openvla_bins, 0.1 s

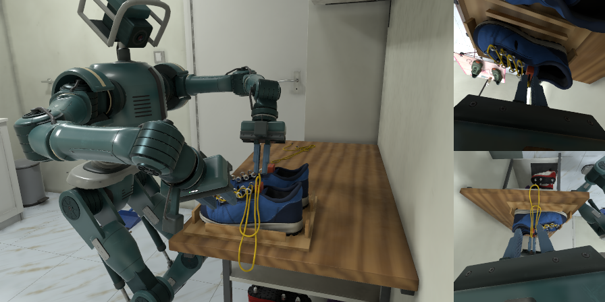R -10 92 645, 41 46 79, -91 24 33, 30. L 85 46 875, -9 97 -20, 96 4 -26, 9. Base. Camera 435, -3 -96 -27

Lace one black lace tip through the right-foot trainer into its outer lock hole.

128 128 128 128 128 128 70 129 122 132 128 128 128 22 128 128 128
